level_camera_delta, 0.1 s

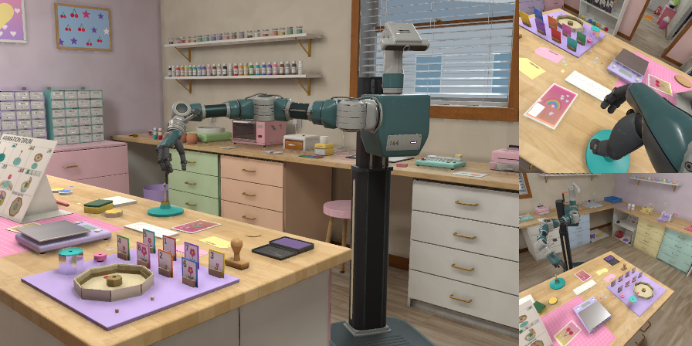R -288 288 1837, 26 95 -19, -60 0 -80, 54, tips 15 13 125, 24 81 125, 6 81 125, -10 40 66, -22 39 59. Base. Camera 459, 0 16 99, 100 0 0

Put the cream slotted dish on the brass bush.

R500500500t500500500i500500500m500500500r500500500l500500500 B554515480
